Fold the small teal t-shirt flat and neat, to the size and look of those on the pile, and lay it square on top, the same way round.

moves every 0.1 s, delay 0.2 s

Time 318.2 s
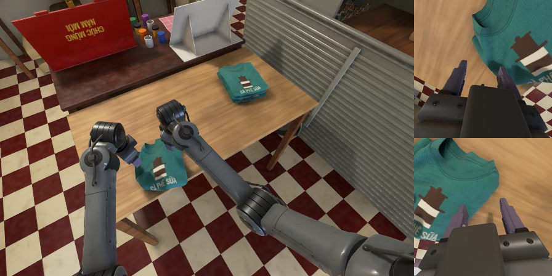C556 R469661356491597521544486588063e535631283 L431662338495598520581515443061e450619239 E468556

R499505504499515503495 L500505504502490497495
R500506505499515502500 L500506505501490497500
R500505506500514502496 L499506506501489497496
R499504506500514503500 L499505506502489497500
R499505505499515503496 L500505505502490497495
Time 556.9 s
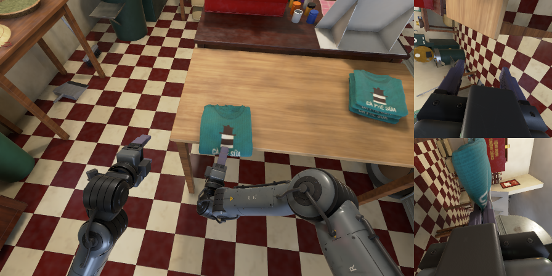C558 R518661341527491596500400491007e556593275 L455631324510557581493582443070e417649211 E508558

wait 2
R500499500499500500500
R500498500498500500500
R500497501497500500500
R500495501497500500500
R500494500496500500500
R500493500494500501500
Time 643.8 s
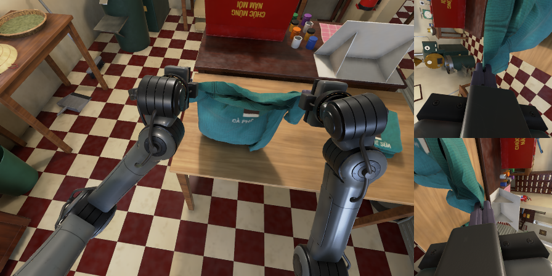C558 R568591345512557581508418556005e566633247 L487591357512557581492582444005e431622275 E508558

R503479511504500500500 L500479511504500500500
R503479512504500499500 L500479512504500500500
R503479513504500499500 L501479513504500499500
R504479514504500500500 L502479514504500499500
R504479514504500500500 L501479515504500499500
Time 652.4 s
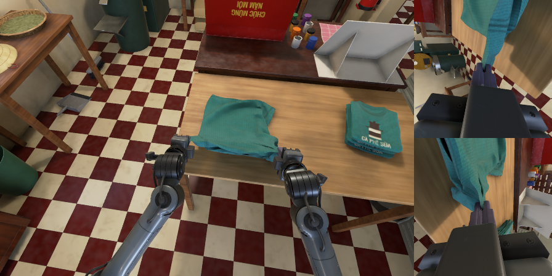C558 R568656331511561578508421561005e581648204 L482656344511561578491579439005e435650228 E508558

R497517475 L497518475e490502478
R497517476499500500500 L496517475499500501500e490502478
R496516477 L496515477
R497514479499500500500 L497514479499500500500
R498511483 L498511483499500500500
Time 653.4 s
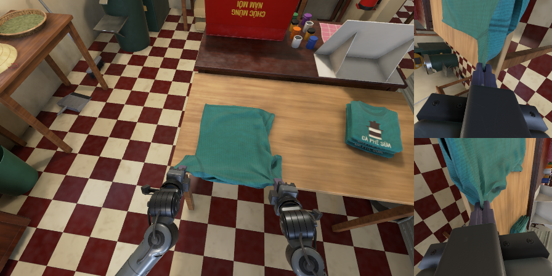C558 R565670311511564576509423564005e586646184 L479670323511564576491576436005e427651209 E508558

hold
hold
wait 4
R499501498 L500501499501500500500
R498502496501500500500 L500501497
R497503493502500500500 L500503495502500500500
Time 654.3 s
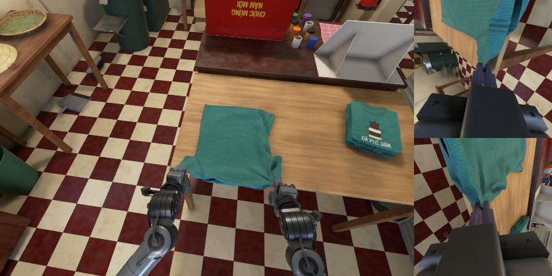C558 R565670310511564576509423564005e586646183 L479670322511564576491577437005e426651208 E508558

R496504491503500500500 L501503494503500500500
R496504489503500499500 L501504493503500499500
R495504490503500499500 L501504493503500499500
R495504490503500500500 L500504493503500500500
R496503490503500500500 L500504493503500500500
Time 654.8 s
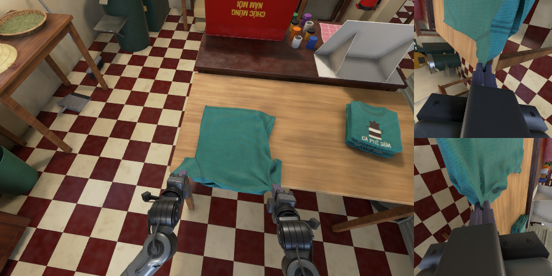C558 R562672305511560579508420560005e587645179 L479672319512560579492580440005e424650204 E508558

R496504490503500499500 L501504493503500499500
R495504490503500499500 L501504493503500499500
R495504490503500500500 L500504493503500500500
R496503490503500500500 L501503493503500500500
R497503492 L501503495502500500500
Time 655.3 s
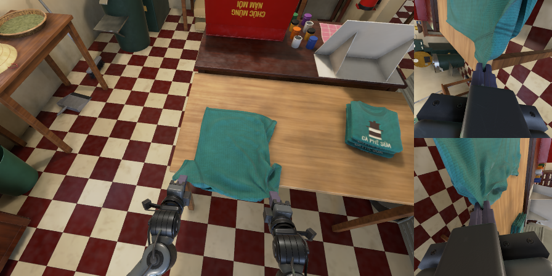C558 R560674300511555582507417555005e587644173 L479674315512555582492583445005e422650199 E508558

R498502495502500500500 L501502497502500500500
L500500499
hold
hold
hold
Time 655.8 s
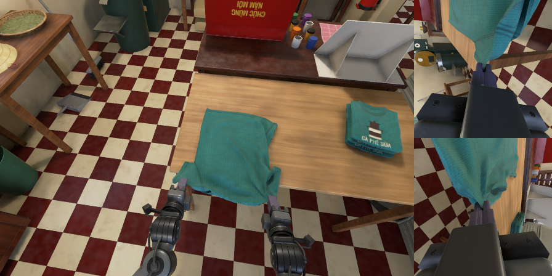C558 R559675297511553584507415552005e587643170 L480675314512553584492585448005e421649197 E508558

L500500500
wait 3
R500501500 L500500501
R500501501499500500500 L500501502499500500500
R500501503 L501501503
R501500505499500500500 L501501504498500500500
R501501506498500500500 L501501506
R501501507497500500500 L501501507498500500500
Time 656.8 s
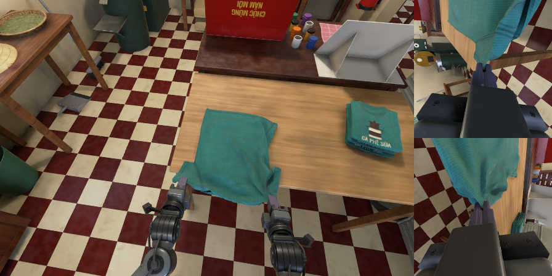C558 R559676298511554583507416553005e586643171 L480676315512554583492584447005e422649199 E508558

R501501508 L501502508497500500500
R501502509498500501500 L501502509497500501500
R502502510497500501500 L502502510497500501500
R502501510497500500500 L502501510498500500500
R501501511498500500500 L501501510498500500500
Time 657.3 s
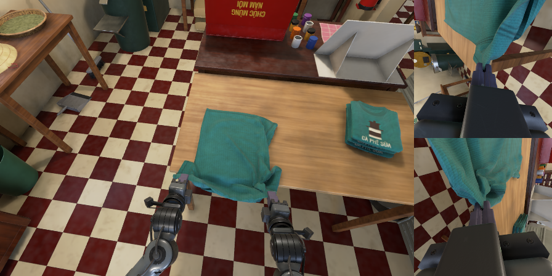C558 R560677303511558581508418557005e586645176 L480677319512558581492581443005e425650204 E508558

R501502511497500501500 L501502511497500500500
R502501511497500501500 L502501511497500500500
R502501512497500500500 L502501512497500501500
R502502512496500500500 L501501512496500501500
R502502513496500501500 L501501513496500501500
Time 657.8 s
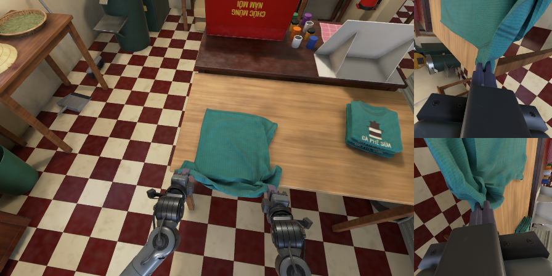C558 R561677309511562578509422561005e585646183 L481677325511562578491578439005e427651210 E508558

R502501514496500501500 L502502514496500501500
R502501514495500500500 L502501514496500500500
R502501515496500500500 L501501514495500500500
R502501515496500501500 L501501515495500501500
R503501514496500501500 L502501516496500501500
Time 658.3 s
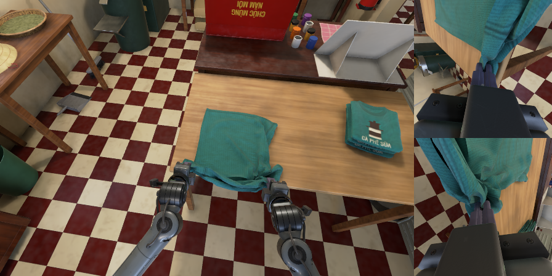C558 R562678316510568572509427568005e582648192 L482678332511568573491573433005e432651218 E508558

R503501514496500501500 L502501515497500500500
R503501513497500500500 L501501512497500500500e511498510
R501501510497500500500 L500500510497500500500e510498509
R501501507 L501501507e506498508
R501501505499500500500 L500500505499500501500e503499506
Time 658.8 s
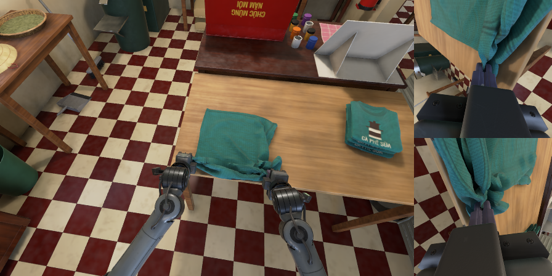C558 R563679324510573567510432573005e578649200 L483679340510573567490568427005e438650225 E508558

L500500502
hold
hold
L500500500
hold
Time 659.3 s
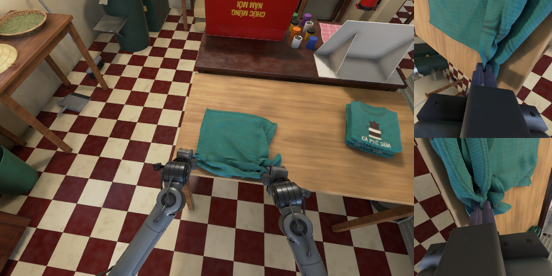C558 R563679325509574566510433574005e577649201 L483679342509574566489567426005e438650227 E508558

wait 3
R500500499 L500499498
R500499497501500500500 L500498497501500500500
R499498495502500500500 L499498494502500499500
R499497492502500500500 L498498492502500499500
R499496490503500500500 L498497490503500500500
R498496489504500499500 L499496489504500500500
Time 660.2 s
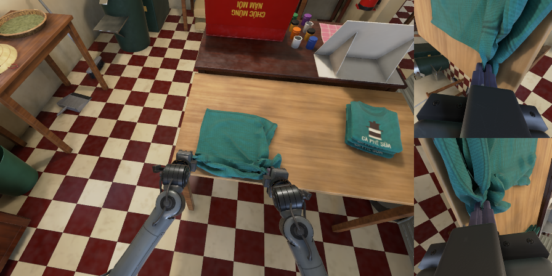C558 R563678323509573568510431572005e578649198 L483678340510573568490569428005e437650224 E508558

R498496488504500499500 L499496487504500499500
R498497487504500499500 L499497487504500499500
R498497488504500500500e505498485 L498497487504500500500
R498498487504500500500e504498485 L498497488504500500500
R498498487504500499500 L498499488504500499500
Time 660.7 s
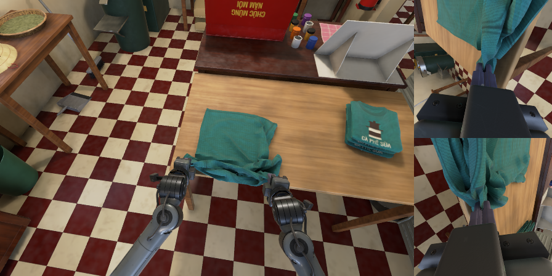C558 R562676317510567573509426567005e583648191 L482676333511567573490574434005e431651217 E508558

R499499487504500499500 L499500487504500499500
R499500487504500500500 L499500487504500500500
R497500488504500500500 L499500487504500500500
R497502487504500499500 L499501487504500499500
R498502487504500499500 L498502487504499499500
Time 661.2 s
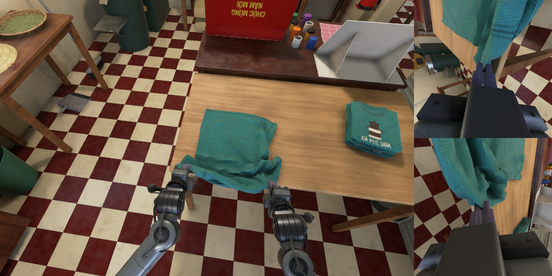C558 R561675309511561578509421561005e586646183 L481675326511561578491579439005e427651210 E508558

R497502486504500499500 L499503486504500500500
R498503487504500499500 L500503486504500500500
R498503489504500500500 L499503488503500499500
R498503490503500500500 L499502490503500499500
R499502493 L499502493
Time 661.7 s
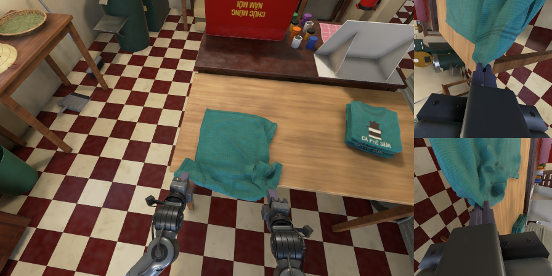C558 R560677302511555583507416554005e588644175 L481677318512555582492583445005e423650202 E508558

R499501496501500500500 L500502496501500500500
R500500499 L500501499501500500500
hold
hold
hold
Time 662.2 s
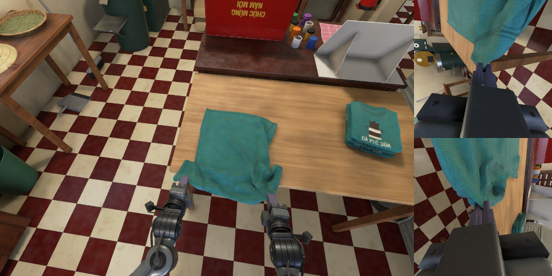C558 R559677300511553584507415553005e588643173 L480677316512553584493585447005e422650200 E508558

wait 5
L500499500
Re498504500 Le502503499
Re498507500 Le502507499
R500499499e500509500 Le502509500
Re500510501 Le501511500
Re500512501 Le502512501
Re500514502 Le503514502
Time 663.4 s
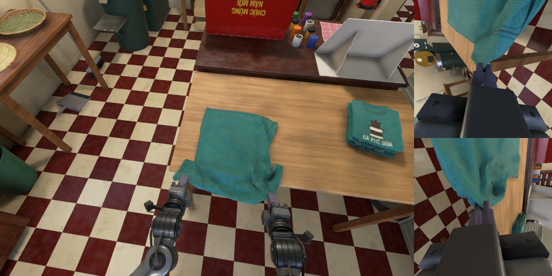C558 R559674300511553584507415553005e588644173 L480674316512553584493585447005e422650200 E508558

Re500516502 L500499500e503516502
Re500518503 Le504518502
Re499520504 Le505521503
Re498522504 Le506521504
Re497522505 Le508522504
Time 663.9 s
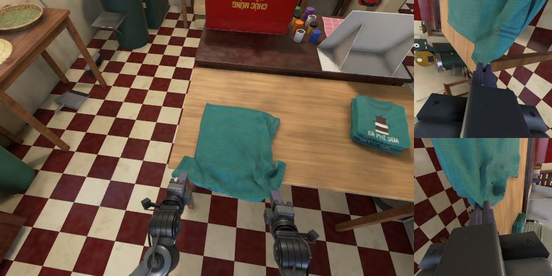C558 R559666300511553584507416553005e588645174 L480666316512553584493585447005e424651201 E508558

Re497523506 Le509522506
Re495523506 Le510523506
Re495524507 Le512522506
Re494524509 Le513522508
Re492525510 Le514522508
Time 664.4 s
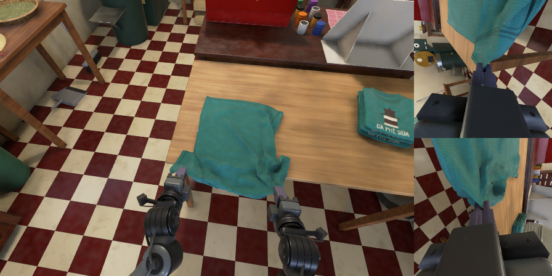C558 R559654300511553584507415553005e586646176 L480654316512553584493585447005e429652204 E508558

Re490525511 Le517522509
Re489526514 Le520521510
Re486527516 Le521520510
Re484525517 Le521518509
Re483522517 Le520515509
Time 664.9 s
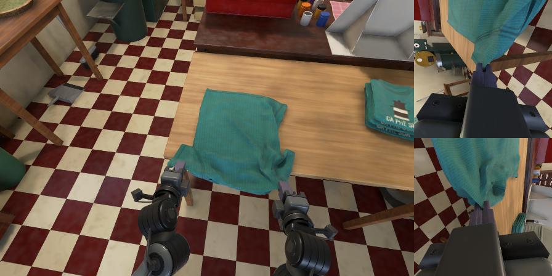C558 R559642300511553584507415553005e581649183 L480642316512553584493585447005e438653209 E508558

Re482519517 L500501500e518512508
Re482516516 Le516510507
R500501500e483513514 Le515508505
Re485510511 Le512506504
Re488507508
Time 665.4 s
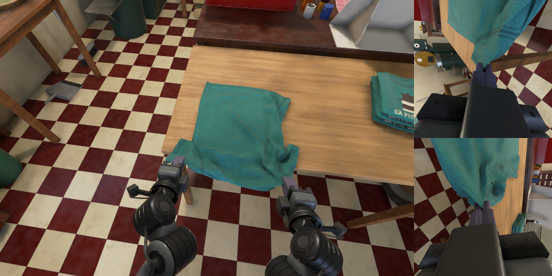C558 R559634300511553584507415553005e571651192 L481634316512553584493585447005e448651213 E508558

R500501501
hold
hold
hold
hold
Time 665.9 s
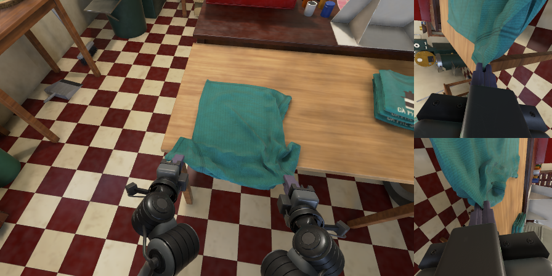C558 R559633300511553584507415553005e568651194 L481633316512553584493585447005e450650214 E508558

L500501500500500500497
Le506500496
hold
L500500500500500500508
hold
hold
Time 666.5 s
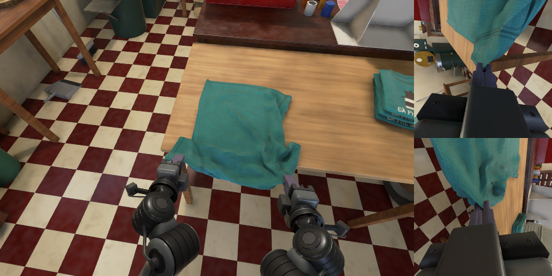C558 R559632300511553584507415553005e568651194 L481632316512553584493585447004e452650213 E508558

L500500500500500500510e504499496
L500499499500500500505e508498493
Le507499493
hold
L500500500500500500495
